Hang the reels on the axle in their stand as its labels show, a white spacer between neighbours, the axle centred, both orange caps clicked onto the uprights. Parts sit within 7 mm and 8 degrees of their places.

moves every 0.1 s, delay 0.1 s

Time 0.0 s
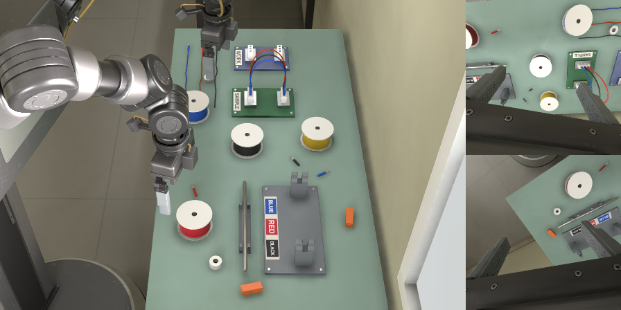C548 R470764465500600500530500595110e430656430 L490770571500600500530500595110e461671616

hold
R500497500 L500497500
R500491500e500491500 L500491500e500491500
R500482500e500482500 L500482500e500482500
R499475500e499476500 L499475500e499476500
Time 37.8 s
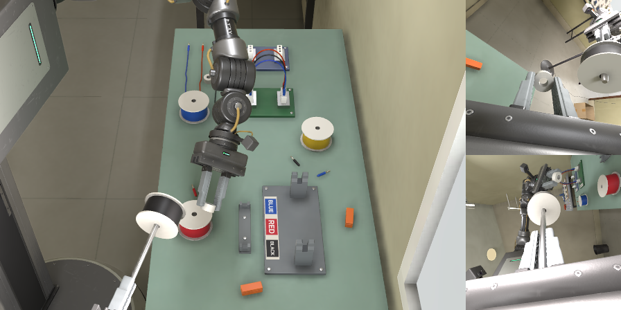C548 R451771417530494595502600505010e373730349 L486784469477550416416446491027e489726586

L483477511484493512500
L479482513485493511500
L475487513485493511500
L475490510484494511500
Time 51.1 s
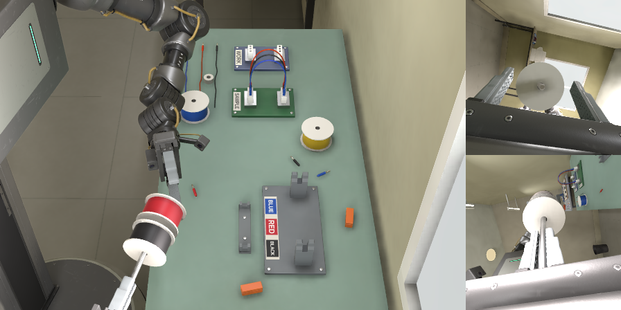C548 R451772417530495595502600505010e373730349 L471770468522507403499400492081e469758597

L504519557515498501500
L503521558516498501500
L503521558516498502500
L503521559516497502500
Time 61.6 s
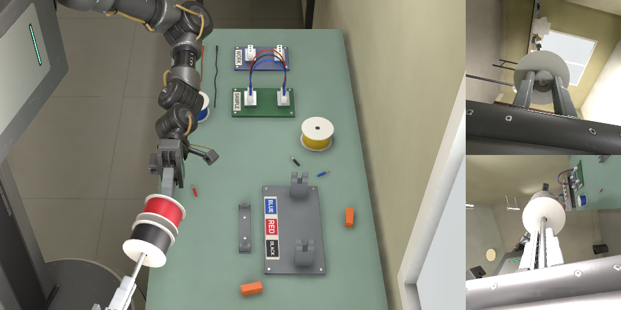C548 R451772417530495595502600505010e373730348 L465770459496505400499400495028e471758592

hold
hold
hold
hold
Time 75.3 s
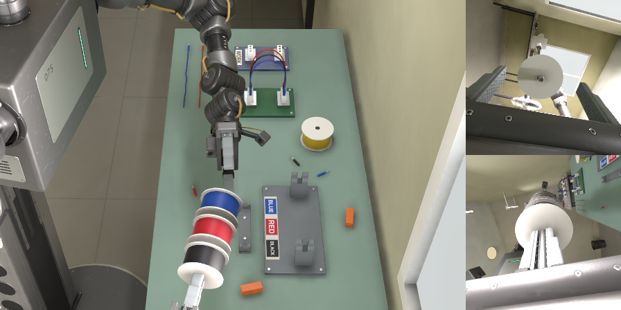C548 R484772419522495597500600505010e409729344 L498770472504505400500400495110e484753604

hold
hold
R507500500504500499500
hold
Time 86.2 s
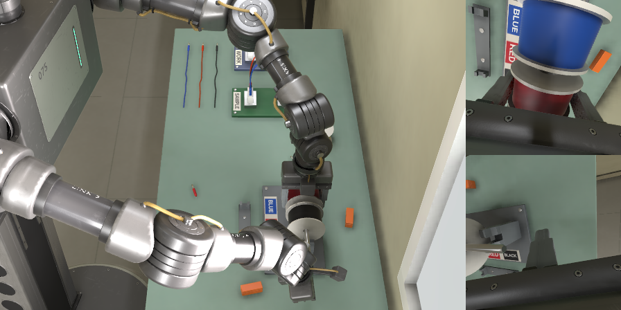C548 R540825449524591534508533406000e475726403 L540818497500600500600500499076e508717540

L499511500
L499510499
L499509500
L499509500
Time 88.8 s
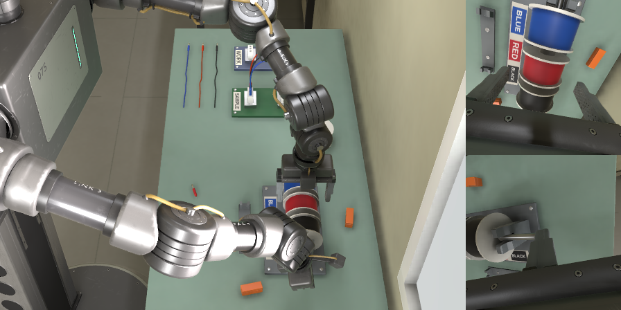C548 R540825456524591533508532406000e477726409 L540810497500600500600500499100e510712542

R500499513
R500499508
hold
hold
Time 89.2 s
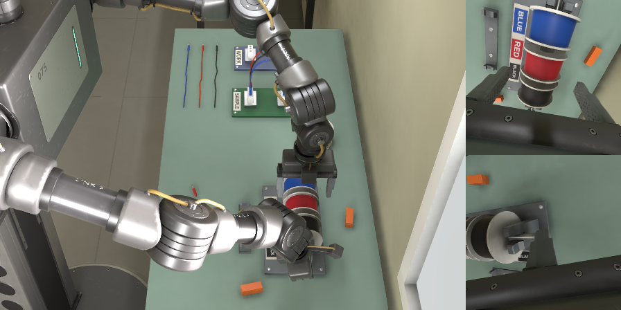C548 R540825461525591533508532406000e478727412 L540807497500600500600500499100e510710542

hold
R500489490 L492491502
R500478482 L483481504
R498462481 L475470506
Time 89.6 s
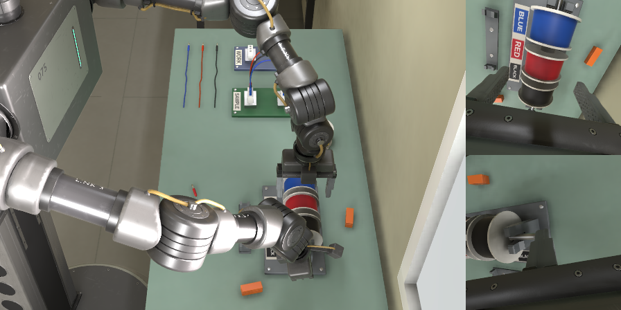C548 R540824461525591533508532406000e478726410 L539806497500600500600500499100e510709543

R493452489 L469465507
R483447490e495457468 L467463508e501472523
R472453489e490460464 L469465508e500469516
R461461486e484466460 L475470506e499470512
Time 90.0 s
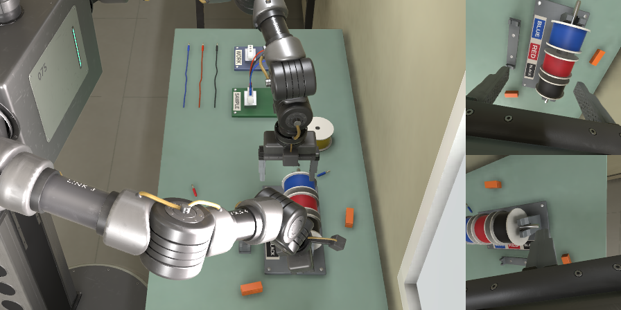C548 R537806455525591533508532406000e477712399 L528794499500600499600500499100e512700553

R455466485 L480478504e498476506
R453468484 L488488502e499487504
R454469485
R461474488
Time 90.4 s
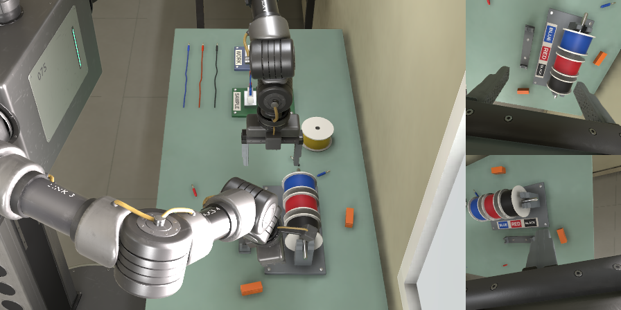C548 R521792449526591533508532406000e469700382 L520784501500600500600500499100e511691557

R470481492
R483490495
hold
hold
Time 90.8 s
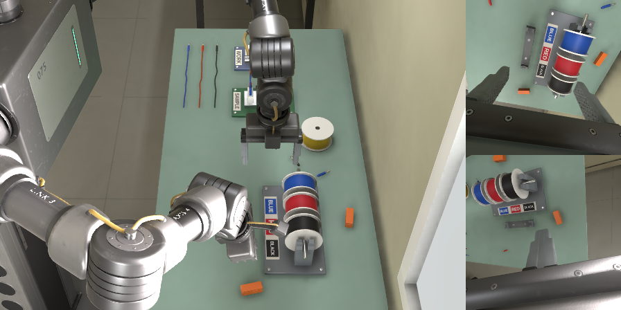C548 R508783445526591533508532406000e463693374 L520784501500600500600500499100e511691557

hold
hold
hold
hold
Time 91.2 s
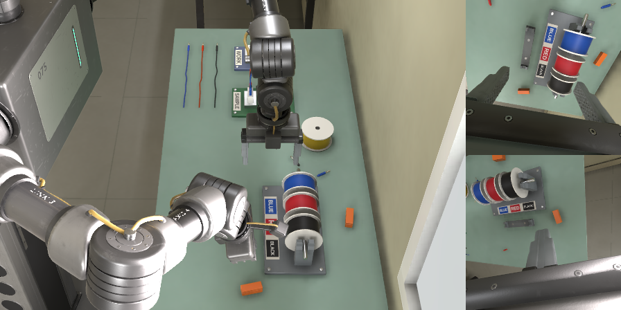C548 R508783445525591533508532406000e462693374 L520784501500600500600500499100e511691557

hold
hold
B500500505
R500500500 B499500514
B499500525
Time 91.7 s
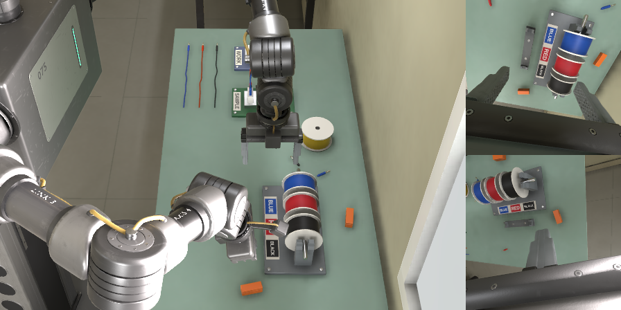C548 R509783446525591533509532406000e463693374 L520784502500600500600500500100e511691557

R500500502 B498500534
B498500542
L500500502 B497500550
B497500559
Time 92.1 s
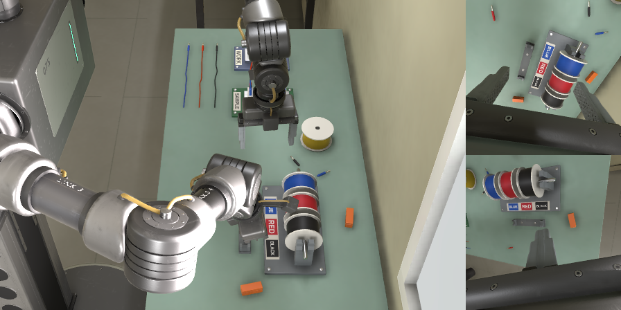C548 R513783460521591536519532407000e474694382 L518784518500600500599500511100e504691569

R500499501 B497500565
B497500571
R500500502500499500500 L499500502 B496500574
B496500578
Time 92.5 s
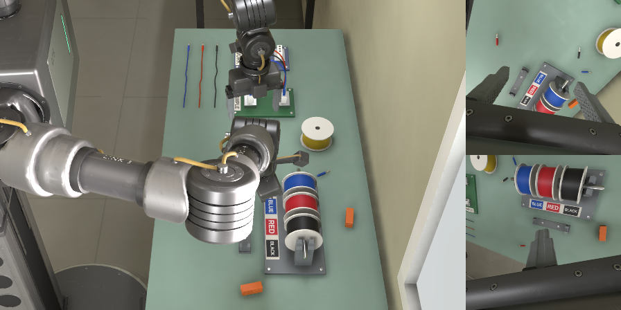C548 R517783487513591539538532413000e494693402 L510784544500600500595500531100e487690591

B496500579
R499499500 B496500580
B496500581
B497500578
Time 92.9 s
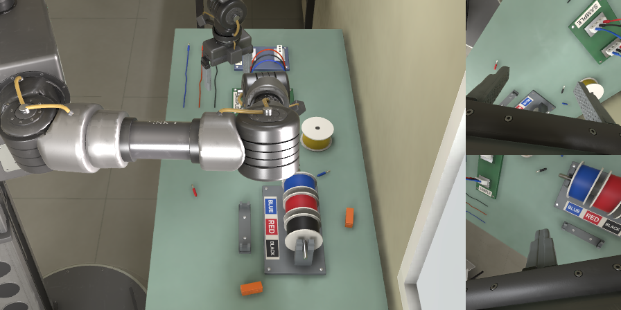C548 R514784519503591541558532425000e512694431 L493784573500600500585500553100e460691613

B497499576
B496499570
B496500565
B497500558
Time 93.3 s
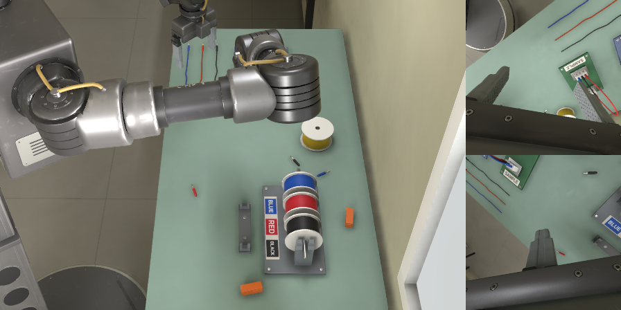C548 R505784548493591541573532440000e523694462 L473784596500600499571500571100e430691627

L501499498 B498500552
R501500499 B498500544
B499500535
R501500499 B499500525
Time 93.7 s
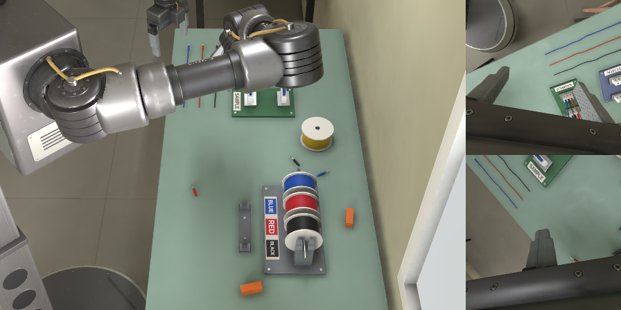C548 R495783565488591540581532451000e526694484 L457784608500600499560500580100e409691633

R501500498 B499500515
R501500497500501500500 L501499498 B500500506
hold
hold
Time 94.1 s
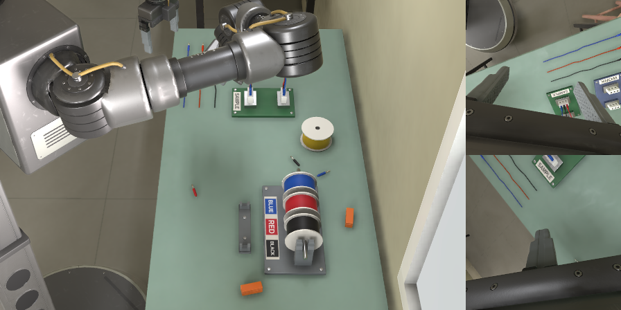C548 R493783569486591539583532454000e526694491 L452784610500600500556500583100e401691634

hold
hold
hold
hold
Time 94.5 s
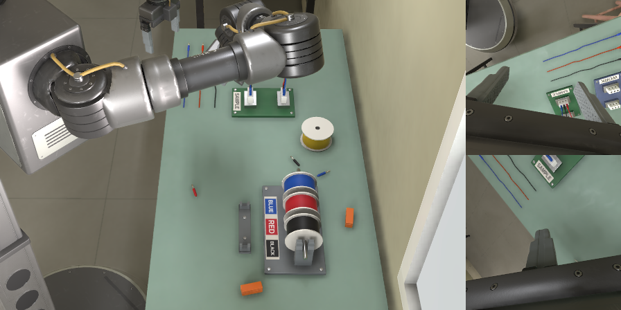C548 R493783569486591539583532454000e526694491 L453784610500600500556500583100e402690634

hold
hold
hold
hold
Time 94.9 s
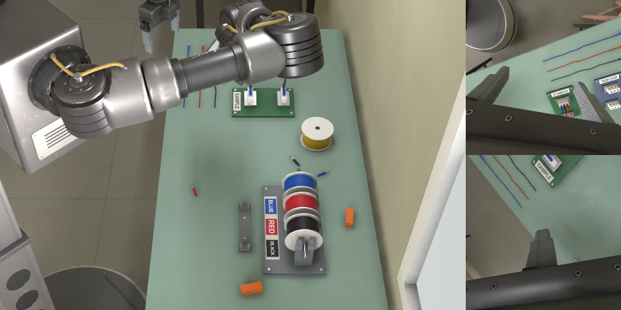C548 R493783569486591539583532454000e526694491 L453784610500600500557500583100e402690634

R501505485499497499540
R504510468498494498540
R506516454496492497540
R507517447496490496540
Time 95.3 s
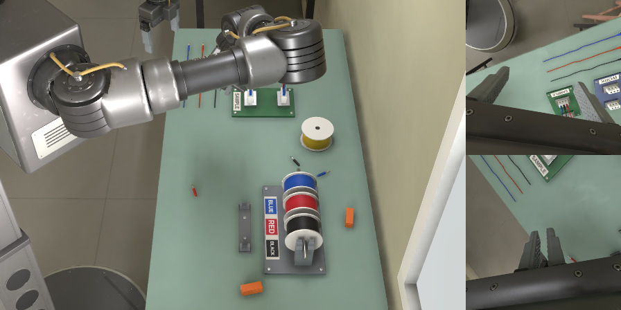C548 R494786561486592537585530457019e528694487 L452784610500600500556500583100e402690634

R507519444495489496540
R507519444495489496500e505504465
R507519444495490496500e504503463
R507519444495489496500e503510458
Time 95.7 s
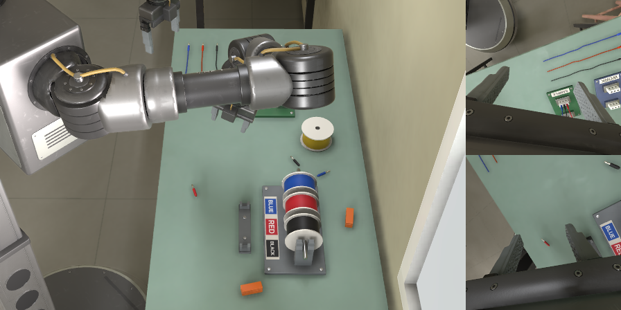C548 R497794539487595529592522469066e530697473 L453784610500600500557500582100e402691634

R508519443495489496500e502517456
R508520443495489496500e500515456
R508519443495490496500e496514456
R508519443495490496500e493515455
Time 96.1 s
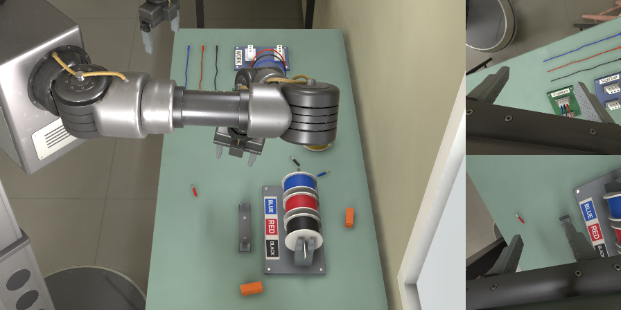C548 R500801519488597522597516481066e531702456 L453784610500600500557500583100e402691634

R507519444495489496500
R507519444495489496500e489513455
R508518444495489496500e486513454
R508519443495490496500e484510455
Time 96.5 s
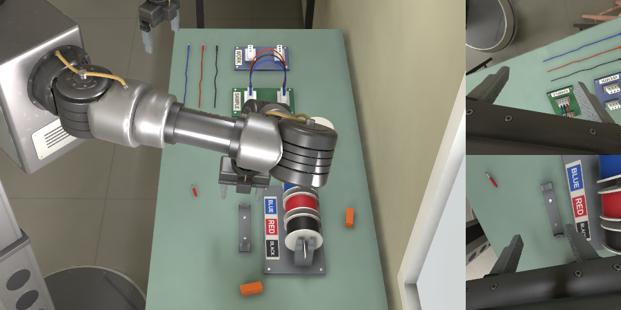C548 R503808496491599514599510495066e527707437 L453784610500600500557500583100e402690634

R508519443495489496500e483506460
R508519444495489496500e482504461
R508518445496489496500e479503460
R508517446496490496500e479501465
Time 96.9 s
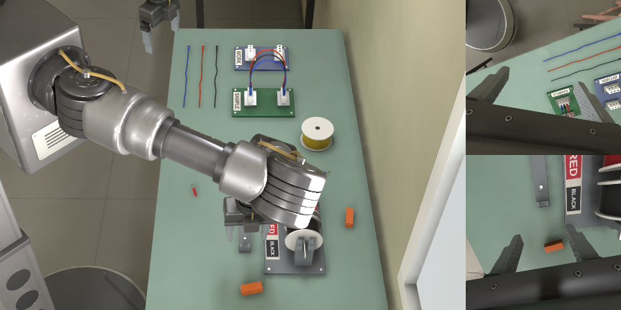C548 R507817470496600505599504511066e521710420 L453784610500600500557500582100e402691634

R507515453496492496500e482500472
R505512464497493497500
R503506480
hold
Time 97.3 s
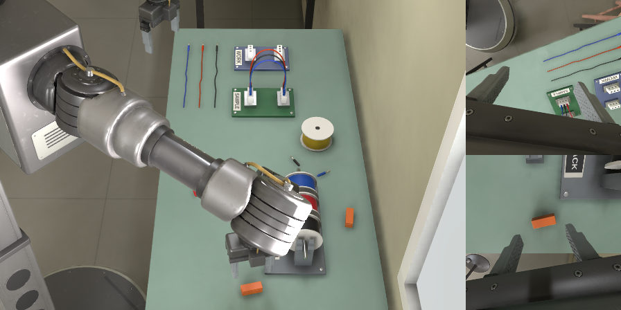C548 R509822454499600501598500521066e513711408 L453784610500600500557500583100e402690634

R500500500499500500500
hold
hold
hold
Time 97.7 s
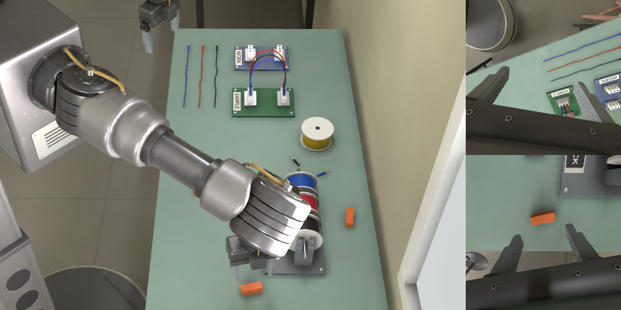C548 R510823453500600500597500522066e513711407 L453784610500600500556500583100e402690634

R499513501
R499526501501501500500
R500535501
R501534501
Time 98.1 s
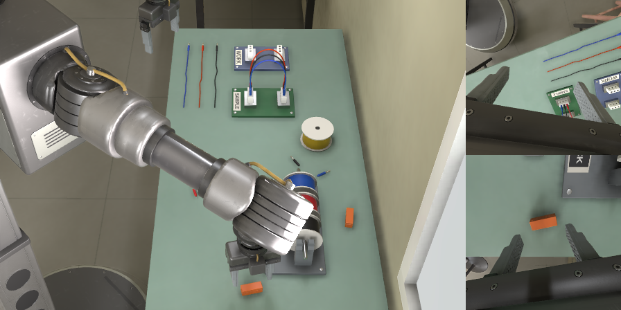C548 R509828453500600500598500522066e514713410 L452784610500600500557500582100e402690634

R500528501
R499519500
R499510500
hold
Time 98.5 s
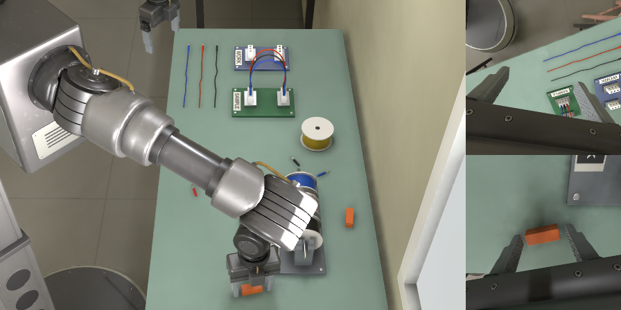C548 R510840453500600500598500522066e517719416 L453784610500600500557500582100e402690634

hold
R500500500500500500460
R500500500500500500460
R500500500500500500460
R500499500500500500460
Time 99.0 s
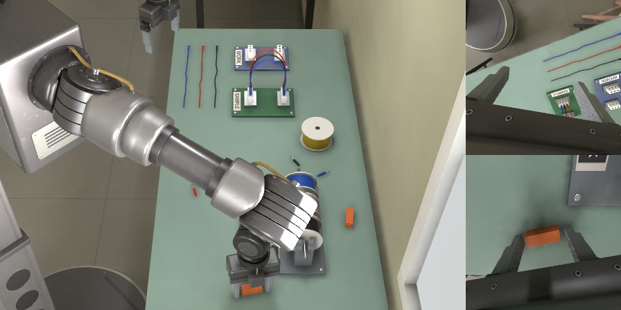C548 R510841453500600501598500521062e517720416 L453784610500600500557500583100e402690634

R500500500500500500490
R500500500500500500490
R500500500500500500490
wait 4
R499484500
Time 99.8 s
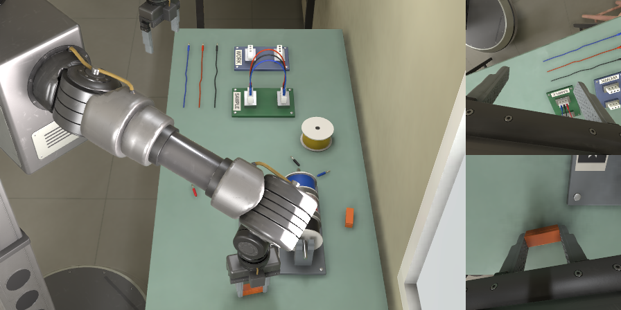C548 R510841453500600501598500521047e517720416 L453784610500600500557500583100e402690634

R501468501500501500500
R507454504500504500500
R514450508500506500500
R525454514499507500500
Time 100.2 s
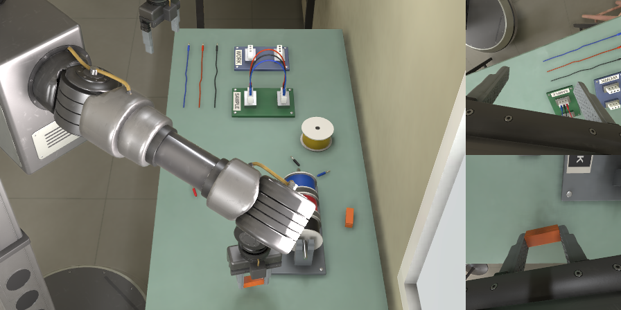C548 R510833453500600501598500520047e515714411 L453784610500600500557500583100e402690634

R535461520499508500500
R543469525499507500500
R546475527499507500500
R546483527500507500500
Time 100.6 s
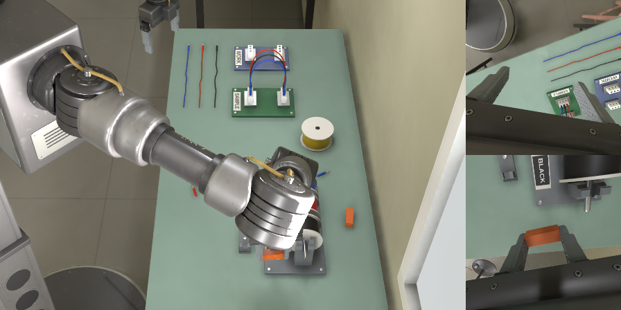C548 R523814461500600500600500510047e515709411 L452784610500600500557500583100e402690634

R543491524500507500500
R528506515500506500500
R513517507
R502516501
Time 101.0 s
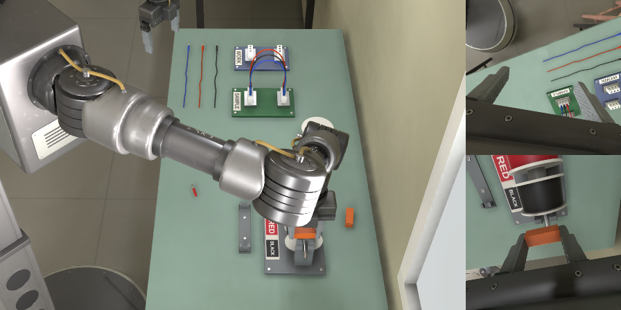C548 R539810470499600500600501500047e521709421 L453784610500600500557500582100e402690634

R499507499500500499500
hold
hold
hold
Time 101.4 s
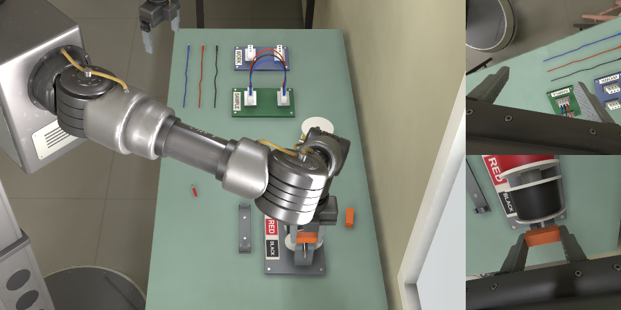C548 R540814470500600500600500499047e522711423 L453784610500600500557500582100e402690634

R501504503
R502508504
R501510503
R500510501
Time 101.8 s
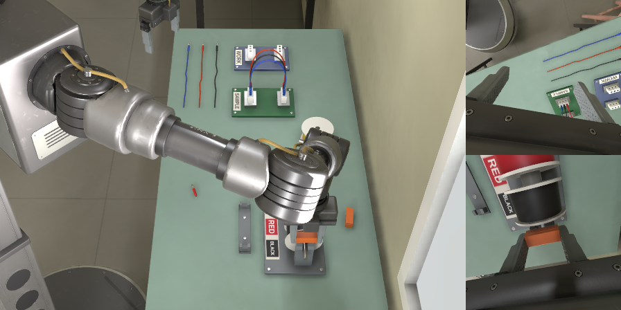C548 R540816471500600500600500499047e522711424 L453784610500600500557500583100e402690634

R499510500
R500509500
R500506501
hold
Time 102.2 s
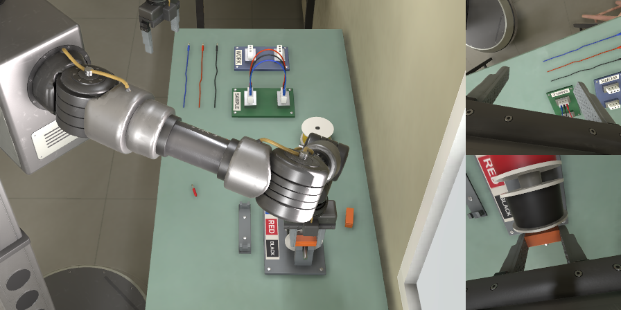C548 R540820471500600500600500499047e523713426 L452784610500600500557500583100e402690634

hold
R500502500500500500512
hold
hold
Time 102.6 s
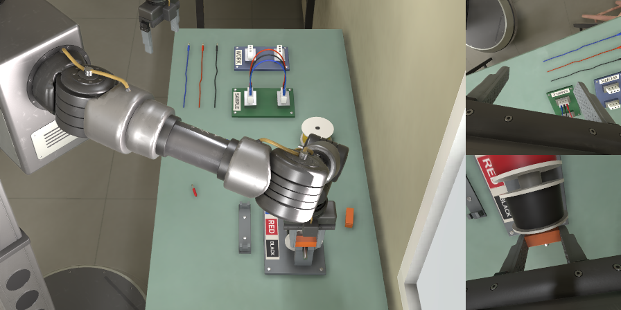C548 R540820471500600500600500499047e523713426 L452784610500600500557500582100e402690634

hold
hold
R500499500
R500495500
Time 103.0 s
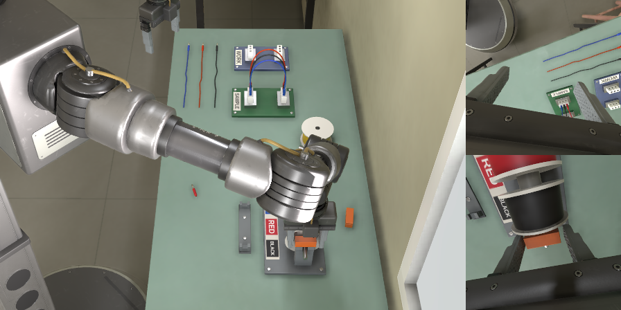C548 R540821471500600500600500499059e523714426 L453784610500600500557500583100e402690634

R500488500
R500484500
R500485499
R500489498
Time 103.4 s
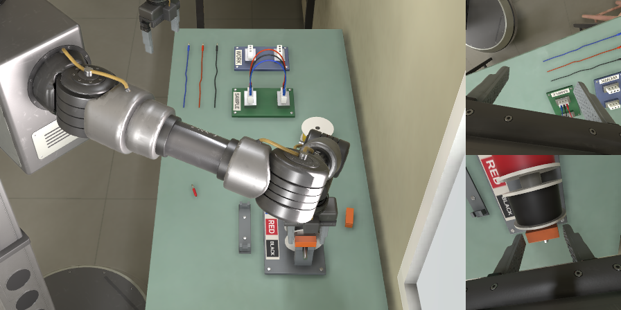C548 R540816471500600500600500499059e522712425 L453784610500600500557500583100e402690634

hold
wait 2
R500500500500500500460
R500500500500500500460
R499500500500500500460
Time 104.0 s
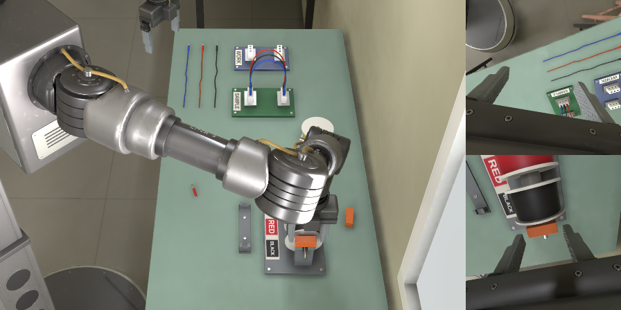C548 R540814471500600500600500499059e522711423 L453784610500600500557500583100e402690634

hold
R500500500500500500460
R500500500500500500470
hold
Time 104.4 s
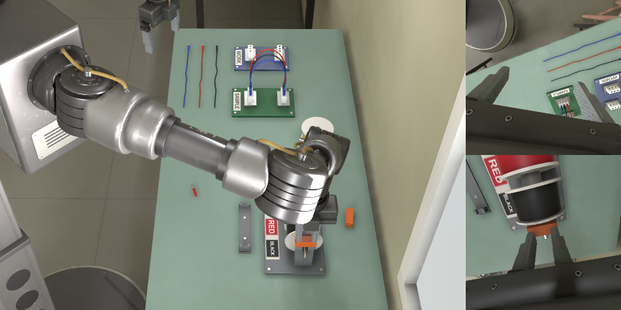C548 R540814471500600500600500499016e522711423 L453784610500600500557500582100e402690634

hold
R500502500
R500506500
R500507500e502500504
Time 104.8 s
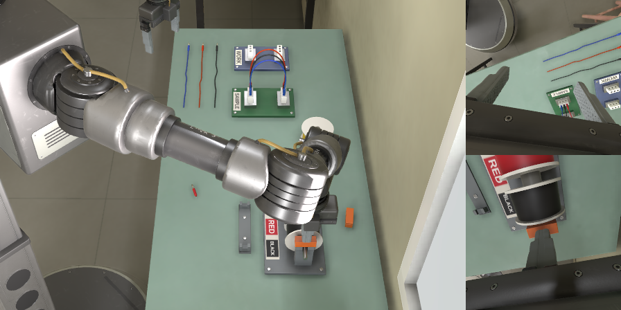C548 R540814471500600500600500499000e522711423 L453784610500600500557500583100e402690634

R500505500
hold
hold
hold
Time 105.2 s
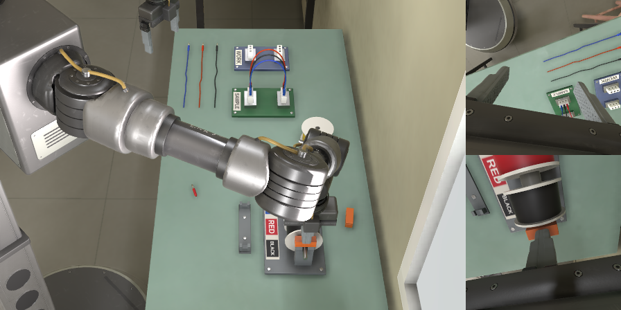C548 R540816471500600500600500499000e522711424 L452784610500600500557500582100e402690634

R500507499
R500512499
R500516499
R500519500
R500520499
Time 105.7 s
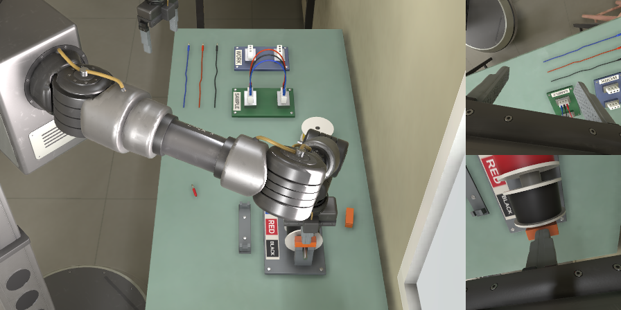C548 R540816471501600500600499499000e522711425 L451784610501600500557500582100e402690634

hold
hold
R504504500500500501510
R504504500500500500505
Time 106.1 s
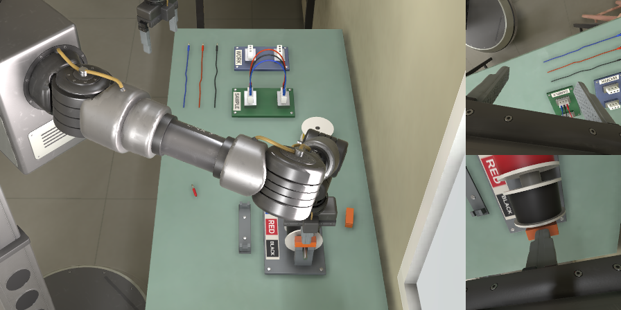C548 R540816471501600500600499499000e522711425 L451784610501600500557500582100e402691634

hold
hold
L499500500
R503501500
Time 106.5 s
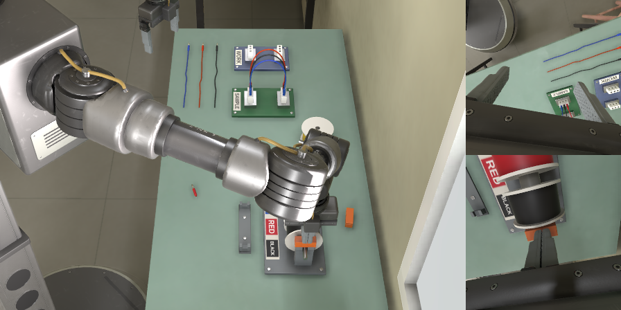C548 R541816471501600500600499499000e522711425 L452784610500600500556500583100e402691634

R504488501500502500500
R506474504501505499540 L502501500
R509471511501511499540 L500500500
R513478519502516498540
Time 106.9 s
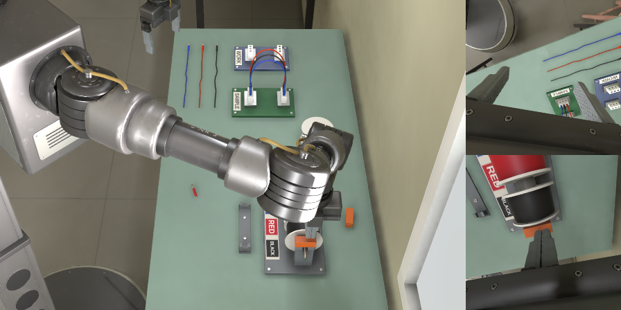C548 R543810472501600501600499495000e522710423 L453784610500600500556500583100e402691634

R518486524502519497540
R520491524502520497540 L500501501
R521493524502521497532
R520492523503521497500
